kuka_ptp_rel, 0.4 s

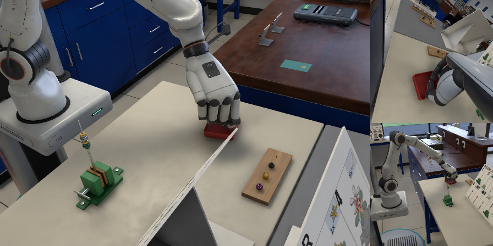R joints -25 16 110 -60 48 75, 632 164 17, -1 0 -100, 88 -48 0, 0, tips 25 51 155, 26 80 157, 10 64 89, -14 61 80, -31 59 72. Torso joints 409. Camera 992 -451 579, -49 62 -61, 82 57 -8

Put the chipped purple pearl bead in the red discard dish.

PTP_REL {A1 0.07, A2 0.40, A3 -0.03, A4 -0.22, A5 -0.34, A6 0.45}
